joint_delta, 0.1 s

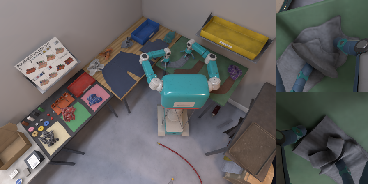R joints 84 26 -64 53 80 -92 -100, 601 -133 815, 0 0 -100, -79 61 -1, 65, tips 0 -39 123, 96 0 108, 0 39 123, -93 0 111. L joints 89 45 -81 95 -88 81 152, 484 138 814, 0 1 -100, 11 99 1, 47, tips 0 31 123, 96 0 108, 0 -29 122, -95 0 109. Torso joints 328. Base. Camera -681 310 2350, 45 9 -89, 4 -100 -8

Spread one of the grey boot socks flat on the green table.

R499499498500498502501503t500500500i500500500m500503501r498500498 L499498496497498501500503t500500501i500500500m500498502r500500500 B500500500
